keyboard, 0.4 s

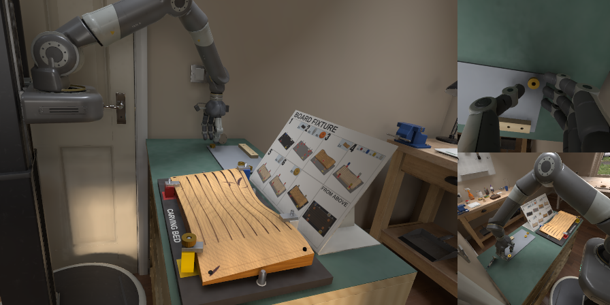R -41 345 1250, 0 100 0, -40 0 92, 35, tips 0 -30 176, 30 28 178, 0 28 178, -30 27 178. Base. Camera 407, 3 32 95, 100 -9 0

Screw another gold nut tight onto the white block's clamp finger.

> f9 x1
